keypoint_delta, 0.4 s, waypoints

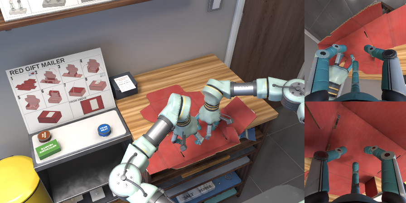R 233 941 793, 0 100 0, -91 0 -42, 50, tips 0 -33 146, 29 17 146, -28 17 147. L 138 847 680, 25 94 23, -88 32 -35, 50, tips 0 33 147, 29 -17 146, -29 -16 147. Base. Camera 981, -1 69 72, 100 1 0

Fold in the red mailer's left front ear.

R500500499t500500500i499500501m500500500 L474552398572476554549441531t500500500i500500500m499500501 B500500500
